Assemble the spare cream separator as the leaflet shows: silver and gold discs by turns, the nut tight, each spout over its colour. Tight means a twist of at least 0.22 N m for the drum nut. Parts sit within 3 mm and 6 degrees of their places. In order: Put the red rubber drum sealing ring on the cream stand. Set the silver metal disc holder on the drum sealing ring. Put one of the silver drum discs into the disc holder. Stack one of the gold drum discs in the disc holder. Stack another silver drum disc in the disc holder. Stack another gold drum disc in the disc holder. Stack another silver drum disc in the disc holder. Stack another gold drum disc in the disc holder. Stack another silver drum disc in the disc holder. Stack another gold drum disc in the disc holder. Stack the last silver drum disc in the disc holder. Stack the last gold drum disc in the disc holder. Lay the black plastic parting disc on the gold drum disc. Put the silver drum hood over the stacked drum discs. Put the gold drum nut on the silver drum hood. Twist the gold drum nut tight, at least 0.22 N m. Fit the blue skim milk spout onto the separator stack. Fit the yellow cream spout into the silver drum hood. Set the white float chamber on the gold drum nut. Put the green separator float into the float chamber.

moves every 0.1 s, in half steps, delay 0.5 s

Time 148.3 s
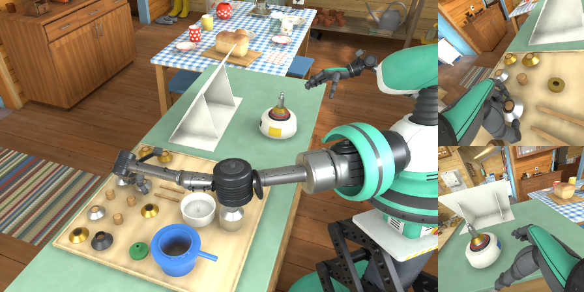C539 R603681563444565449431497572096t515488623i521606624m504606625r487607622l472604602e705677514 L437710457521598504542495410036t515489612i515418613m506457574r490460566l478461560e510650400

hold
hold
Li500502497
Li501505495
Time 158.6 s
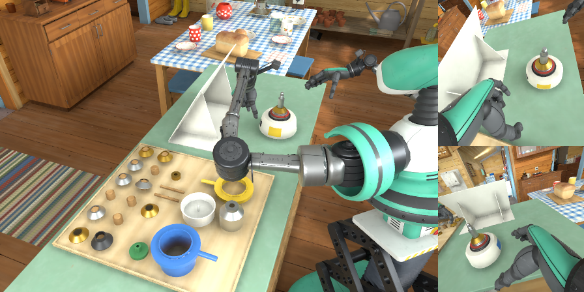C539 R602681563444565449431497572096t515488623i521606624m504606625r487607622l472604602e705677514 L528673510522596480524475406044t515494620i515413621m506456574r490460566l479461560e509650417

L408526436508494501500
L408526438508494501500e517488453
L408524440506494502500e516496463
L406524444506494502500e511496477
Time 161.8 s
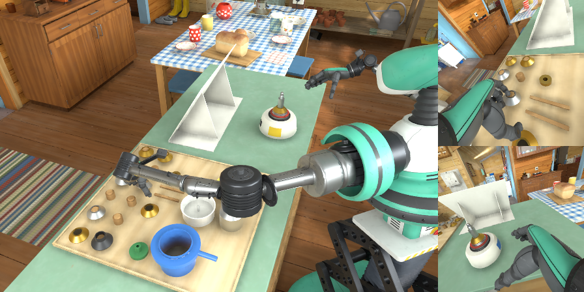C539 R602681563444565449431497572096t515488623i521606624m504606625r487607622l472604602e705677514 L441702448519598508542499409044t515494620i515413621m506456574r490460566l479461560e514643386

L496488496
L494482506
L491482517
L484488531
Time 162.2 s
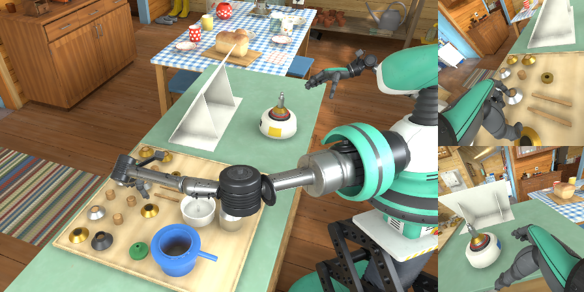C539 R603681563444565449431497572096t515488623i521606624m504606625r487607622l472604602e705677514 L439702446519598508542499409044t515494620i515412621m506456574r490460566l479461560e513644387

L479496541
L481502541
L484502533
L491498517
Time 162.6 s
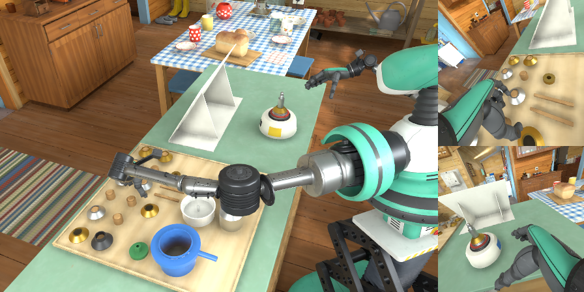C539 R603681563444565449431497572096t515488623i521606624m504606625r487607622l472604602e705677514 L438700446519598508542499409044t515494620i515413621m506456574r490460566l479461560e513644388

hold
hold
hold
hold
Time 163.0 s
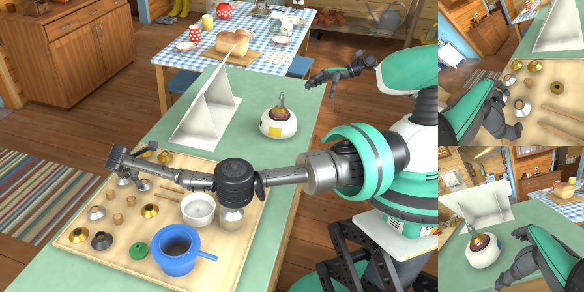C539 R602681563444565449431497572096t515488623i521606624m504606625r487607622l472604602e705677514 L434699454520598508542499409044t515494620i515413621m506456574r490460566l479461560e510648397

Lt500496494i500505492
L500500500t500494496i500504500
Lt501488498i501511499m500500498r500500498l500499498
Lt500499496i500501496m500500501r500500501l500499500
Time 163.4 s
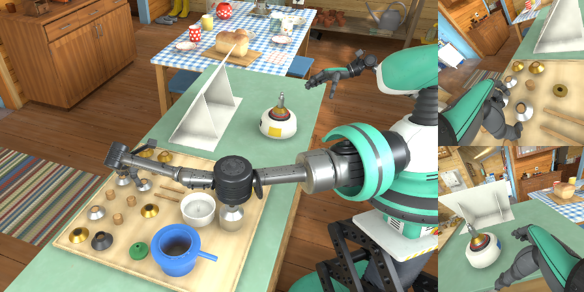C539 R603681563444565449431497572096t515488623i521606624m504606625r487607622l472604602e705677514 L433699456519598508542499409044t515494620i515413621m506456574r490460566l479461560e510649400

Lt500496500i501505497m500500499r500500499l500500499
Lt500491499i501508497m500500497r500499498l500500498
Lt500502500i500498500m500500501r500500501l500500501
Lt500499498i500501498m500501500r500500499l501500500
L504506502t500508497i499492498m500500503r500500502l501500502
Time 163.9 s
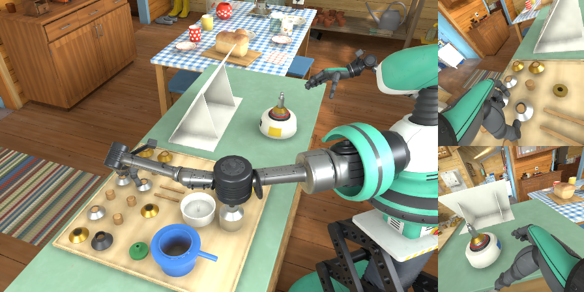C539 R603681563444565449431497572096t515488623i521606624m504606625r487607622l472604602e705677514 L433699456519598508542499409035t515487616i515418619m506456573r490460565l479461559e510649400

L510516503t500502499i500499499m500500501
L514526505t500505499i500495500l500500501
L516532507i500498500
L514534507
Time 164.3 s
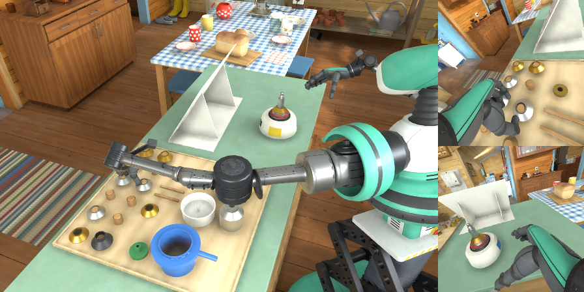C539 R602681563444565449431497572096t515488623i521606624m504606625r487607622l472604602e705677514 L433699456519598508542499409024t515481615i516426615m506456572r490459564l478461558e510649401

L508534503
L504528502
L500520502
L500512500
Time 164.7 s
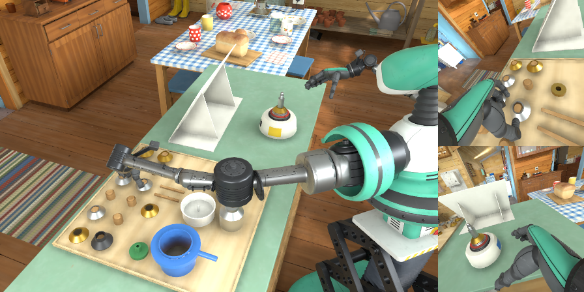C539 R602681563444565449431497572096t515488623i521606624m504606625r487607622l472604602e705677514 L435702456519598507542499409033t515487613i516420614m506457574r490459566l479461560e510649398

hold
hold
Lm500500502
hold
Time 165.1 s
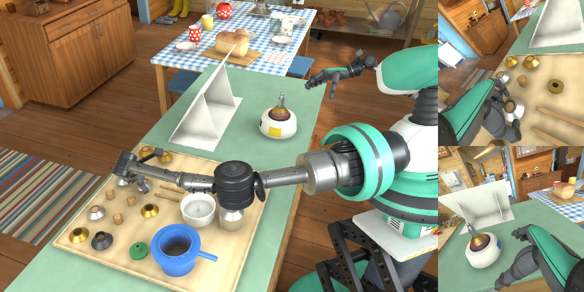C539 R603681563444565449431497572096t515488623i521606624m504606625r487607622l472604602e705677514 L437709457520598508542499409036t515489612i515418614m506457574r490459566l479461560e510650397

hold
Li501505494
Lt500499500i501507496m500500501
Lt500496499i500501501m500499500r500500499l500500499
Lt500494499i499500503m500500498r500500497l500500498
Lm500500497l501500497
Lt500495499i500504499m500500497r500500497
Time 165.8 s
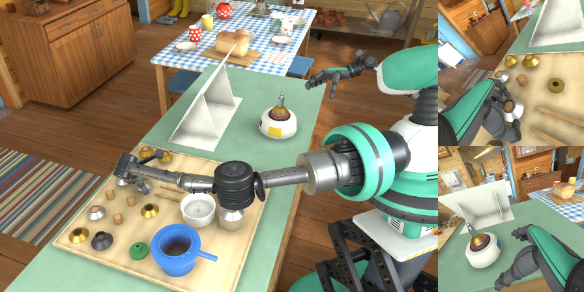C539 R603681563444565449431497572096t515488623i521606624m504606625r487607622l472604602e705677514 L437710457519598508542499409036t515489612i516418613m506457573r490459566l479461560e510650397

Lm500500497r500500497l501499498
Lt500496499m500500497l500499498
Lr500499498
hold
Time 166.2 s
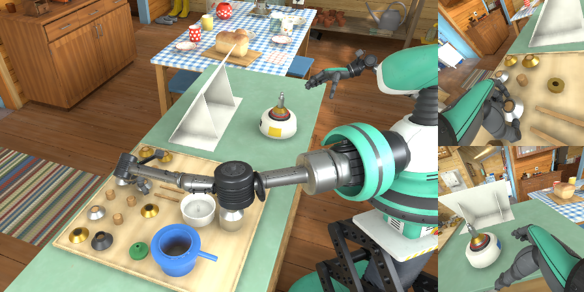C539 R603681563444565449431497572096t515488623i521606624m504606625r487607622l472604602e705677514 L437710457519598508542499409034t515487612i516421612m506456572r490459564l478461558e510650397

L500500500
L500498500
hold
L500496498
hold
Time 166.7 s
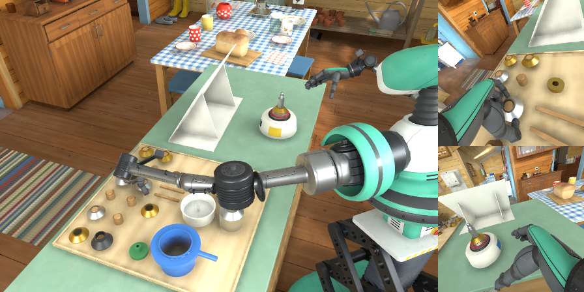C539 R603681563444565449431497572096t515488623i521606624m504606625r487607622l472604602e705677514 L437710457519598508542499409033t515487611i515421612m506456567r490459561l479460555e510650397

L500498500
Li501503499l500500499
hold
hold
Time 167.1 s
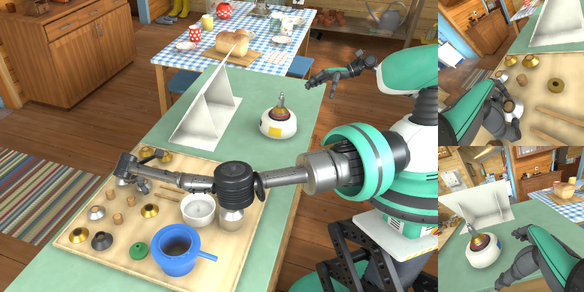C539 R603681563444565449431497572096t515488623i521606624m504606625r487607622l472604602e705677514 L437710457519598508542499409032t515486611i515422612m506456567r490459560l479460555e510650397

L500492500i500502499r500500499
L500482500t500496499i500503498m500499499l500499499
L500468500m500499498r500499498
L500460500
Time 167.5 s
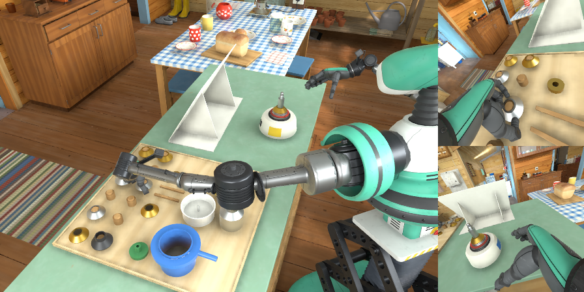C539 R603681563444565449431497572096t515488623i521606624m504606625r487607622l472604602e705677514 L437710457519598508542499409030t515485611i516423611m506456567r490459560l479460554e510650397

L500464498t500496499i500503499l500500499
L500472498t500495499i500504499m500500499r500500499
Lt500495498i500503500m500500498r499499498l500499499
Lt501493495i501504496l500499499
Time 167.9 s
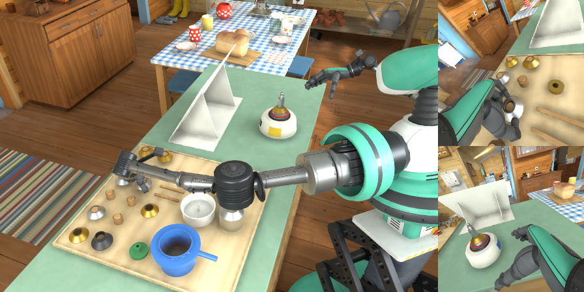C539 R602681563444565449431497572096t515488623i521606624m504606625r487607622l472604602e705677514 L437707457520598508542499409030t515485611i516424610m506456567r490459559l478459554e510650397

L502500500t500504498i500500499m500501510r500502509l501502507
Lt501501498
Lt501501500m500501508
L498498500t500502500i499495500m500500502r500500502
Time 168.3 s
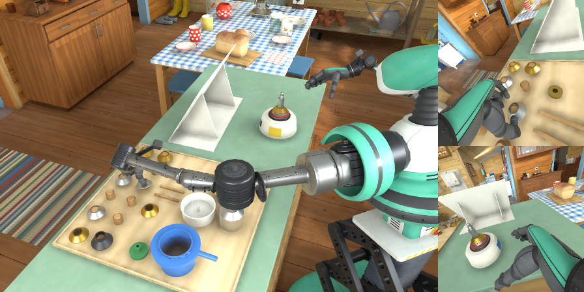C539 R603681563444565449431497572096t515488623i521606624m504606625r487607622l472604602e705677514 L437701457519598508542499409026t515482610i516427609m506455565r490458558l478459553e511648396

L492498499t499508505i499490505
L486496497502500500500t499512511i499487511
L484494495
L486494495t499504506
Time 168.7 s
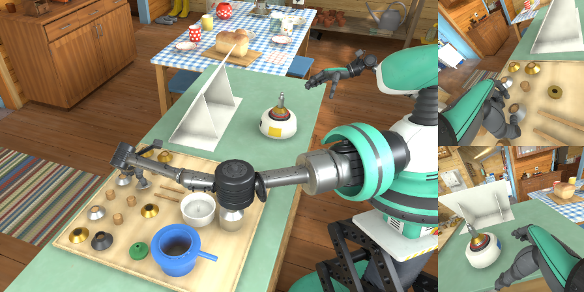C539 R602681563444565449431497572096t515488623i521606624m504606625r487607622l472604602e705677514 L437701457519598508542499409023t516481607i517428608m506457573r490460565l479461558e511648395

L492498495
Lt500501501
L500500500500500502500
L500498500
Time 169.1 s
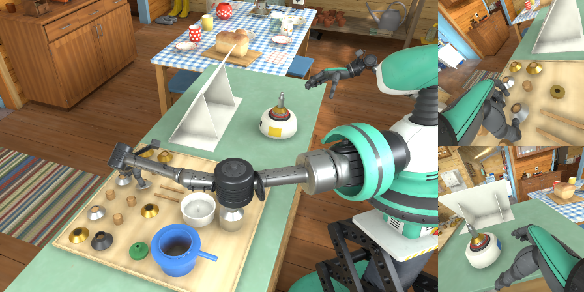C539 R602681563444565449431497572096t515488623i521606624m504606625r487607622l472604602e705677514 L435700457520598508542499409038t515489614i515415616m506457574r490460566l479461559e510649398

hold
hold
hold
hold
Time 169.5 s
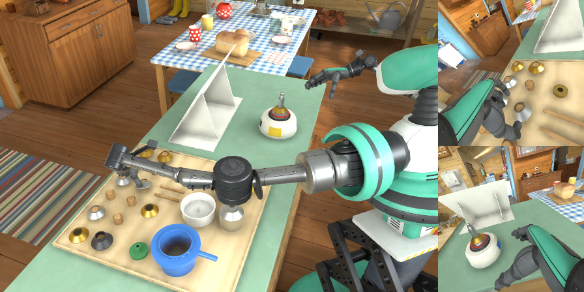C539 R602681563444565449431497572096t515488623i521606624m504606625r487607622l472604602e705677514 L434700456520598509542499409041t515492618i515414619m506457574r490460566l479461559e510650401

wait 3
L511498485
L524498472
L534500462
L536502464
L524510474
L511516487
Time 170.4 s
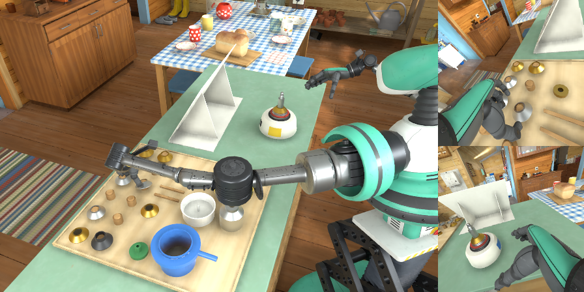C539 R603681563444565449431497572096t515488623i521606624m504606625r487607622l472604602e705677514 L434700456519598509542500409042t515492618i515414619m506457574r490460566l479461559e510649400

L504514494e500508494
L504508494
L503502492
L503500488
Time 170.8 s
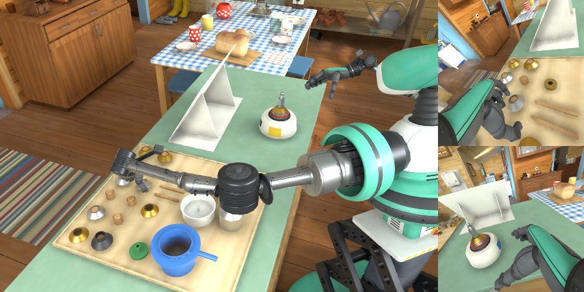C539 R603681563444565449431497572096t515488623i521606624m504606625r487607622l472604602e705677514 L439700450518598508542500409042t515492618i515414619m506457574r490460566l479461559e513643388

L505498488
L505498490
L504490494
L500482498
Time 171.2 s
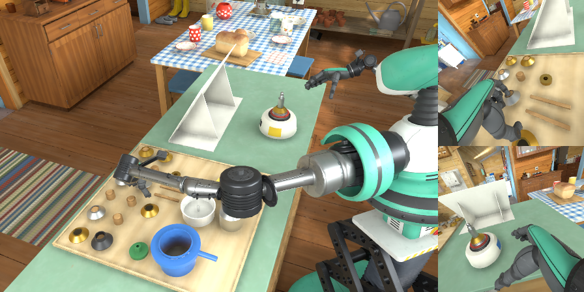C539 R602682563444565449431497572096t515488623i521606624m504606625r487607622l472604602e705677515 L441703448519598509542500409042t515492618i515414619m506457574r490460566l479461559e514643385

L489480513
L478486528
L471492540
L469494542
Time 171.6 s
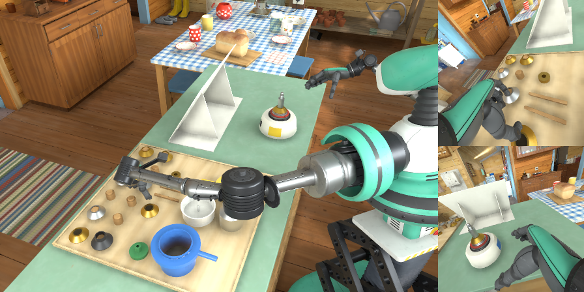C539 R603681563444565449431497572096t515488623i521606624m504606625r487607622l472604602e705677515 L442703446519598509542500409042t515492618i515414619m506457574r490460566l479461559e515642383

L472498538
L478498530
L487498517
hold
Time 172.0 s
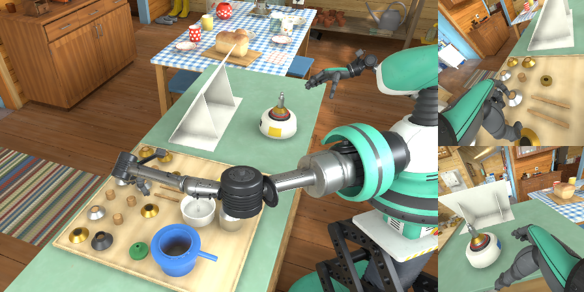C539 R603681563444565449431497572096t515488623i521606624m504606625r487607622l472604602e705677514 L440699448519598509542500409042t515492618i515414619m506457574r490460566l479461559e514644386

hold
hold
L506512502t500498500i500502500
L512526505t500495500i500506500m500500499r500500499l500500499
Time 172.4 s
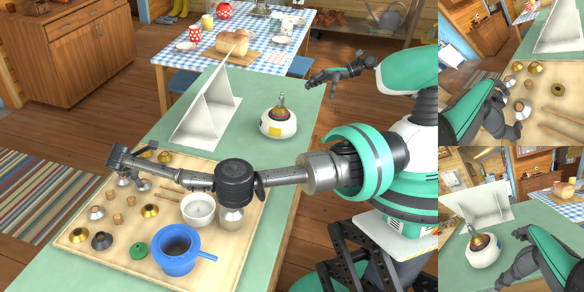C539 R602681563444565449431497572096t515488623i521606624m504606625r487607622l472604602e705677515 L434699455519598509542500409042t515492618i515414619m506457574r490460566l479461559e510649398

L516534507t500499500i500502500m500499500r500501500l500500501
L516534505t500497500i500504500m500500499r500500499l500500499
L510530503t500494499i500506499m500500497r500500497l500500498
L506524502t500492499i500508499l501500497
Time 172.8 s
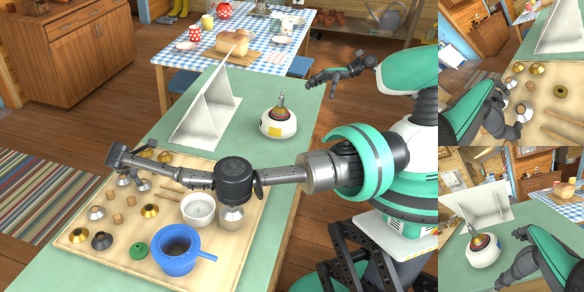C539 R603681563444565449431497572096t515488623i521606624m504606625r487607622l472604602e705677515 L433699456519598509542500409042t515492618i515414619m506457574r490460566l479461559e510649400

Lm500500497r500500497l501499497
L500504500t500498500i500501500m500500497r500500497
Lt500501500i500497500m500500497l500500498
Lm500500497r500500497l500500498
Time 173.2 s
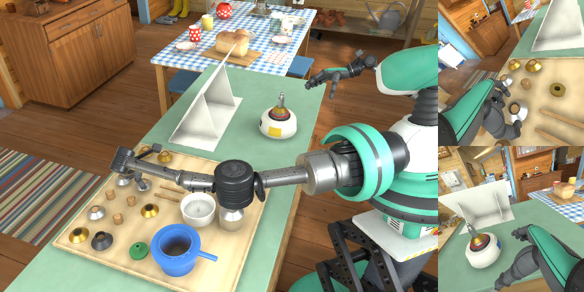C539 R603681563444565449431497572096t515488623i521606624m504606625r487607622l472604602e705677515 L436705457519598509542500409038t515490618i515417619m506456574r490460566l479461559e510649397

Lm500500497r500499498
Lm500499498l500499499
Ll500499499
Lr500499499
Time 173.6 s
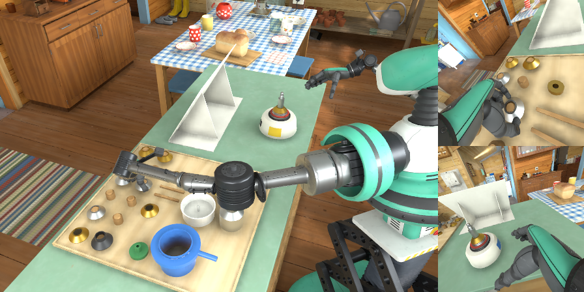C539 R603681563444565449431497572096t515488623i521606624m504606625r487607622l472604602e705677515 L437708458519598509542500409029t515484617i515424618m506457570r490460562l479460556e511650396

hold
Lt500501500
Li500499500
Lt500502500m500500501r500500501l500500501
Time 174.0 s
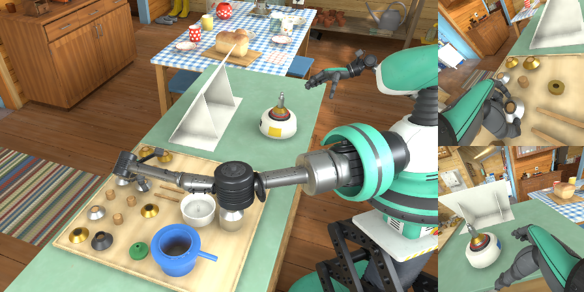C539 R603681563444565449431497572096t515488623i521606624m504606625r487607622l472604602e705677515 L437708458519598509542500409032t516486617i515421618m506456566r490459559l479460554e511650396

Li500498500
Lm500500502
Lt499502501i500497501m500501503r500500502l500500501
Lt500504503i500495503m500501505r500502503l501501504
Lt500505503i500494504m500500506r500503504l500501503
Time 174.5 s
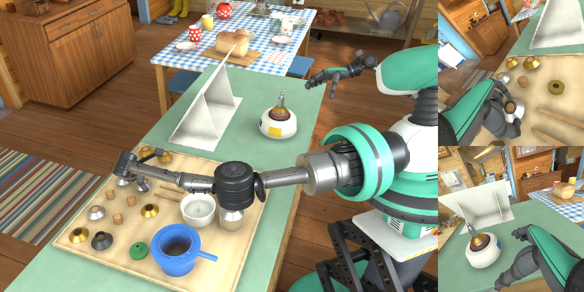C539 R603681563444565449431497572096t515488623i521606624m504606625r487607622l472604602e705677515 L437708458519598509542500409034t516487617i515420618m506456566r490458558l478459553e511650396

Lm500500505r500502504l500500503
Lr500500502l500500502
Lr500499503l501501502
Lt500501500
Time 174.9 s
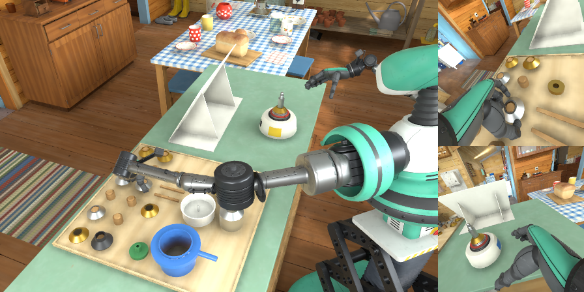C539 R603681563444565449431497572096t515488623i521606624m504606625r487607622l472604602e705677515 L437708458519598509542500409037t515489618i515417619m506456568r490459560l478459554e511650396

Lt500502501
hold
hold
Lt500497495i500504494
Lt500495498i500503500r500499499
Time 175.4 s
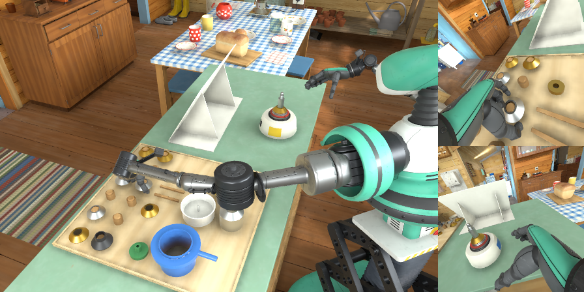C539 R603681563444565449431497572096t515488623i521606624m504606625r487607622l472604602e705677515 L437708458519598509542500409044t515493621i515412622m506457574r491461565l479461559e511650396

Lt500492499i500506500m500500498r500499498l500500499
Lt500499497i500500498m500499500r499500500l500500501
Lt500498499i500503498m500500499r499500500l499500500
L500504500t500496499i501504498m500500498r500500498l500500498
Lt500501500i500499500m500500501r500500501l501500500
Lt500498499i500501499m500501500r500500499l501500500
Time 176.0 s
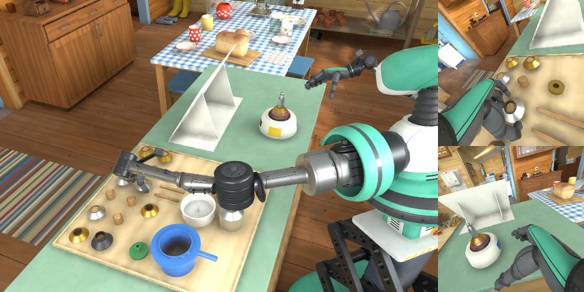C539 R603681563444565449431497572096t515488623i521606624m504606625r487607622l472604602e705677515 L437708458519598509542500409040t515491619i515415620m506457574r491460566l479461559e511650396

Lt500496499i500504499m500500497r500500497l500499498
L502500500m500500497r500500497l500500497
Lm500500497r500500497l501500497
Lt499506499i499494499m500500504r500500502l500501503
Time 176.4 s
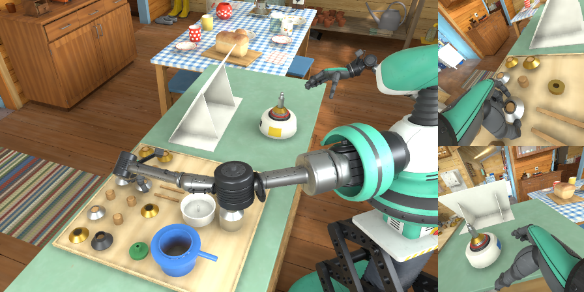C539 R603681563444565449431497572096t515488623i521606624m504606625r487607622l472604602e705677515 L437709458519598509542500409034t515487618i516420619m506456572r490460564l478461558e511650397

Lt499508499r500500502
Lt500508502i500490505l500500503
L500498500t500506505r500500502
L500494500i500497504
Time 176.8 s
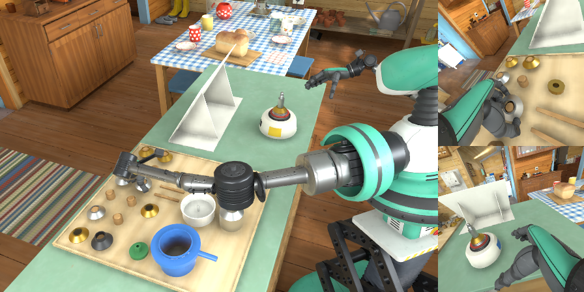C539 R602681563444565449431497572096t515488623i521606624m504606625r487607622l472604602e705677515 L437709458519598509542500409030t516484617i516423618m506456570r490460562l479460556e511650397

L500484500
L500478498
L500474498
L500478500
